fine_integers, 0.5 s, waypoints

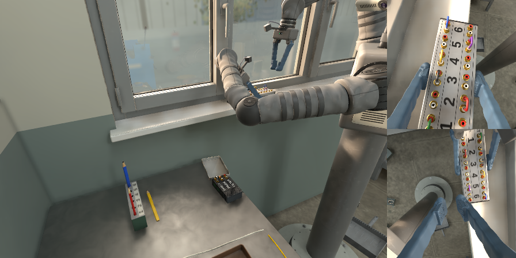R 390 26 1213, 9 13 -99, 85 -53 1, 18. L 484 41 1069, -35 -54 -76, -84 54 0, 74. Camera 137 1042 1428, 52 -71 -47, -82 -57 -5
38988,2552,121262,-26824,-14804,-2147,1778,48392,4093,106887,11944,-21856,4346,7445

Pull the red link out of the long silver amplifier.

38945,2559,121271,-26813,-14798,-2150,1778,48433,4111,106197,11990,-21848,4407,6459
